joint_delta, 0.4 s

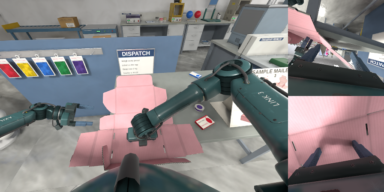R joints 90 15 -118 116 -119 70 -69, 358 -26 817, 26 0 -97, -2 -100 0, 100. L joints 60 59 -85 76 -27 56 -102, 499 237 854, 15 -88 -45, 98 17 0, 98. Torso joints 382. Base. Head -6 42. Camera 111 -9 1317, 74 -8 -67, -11 -99 0

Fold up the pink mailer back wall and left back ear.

R489497491488495492496501 L491374512340498527480494 T499 B500500500
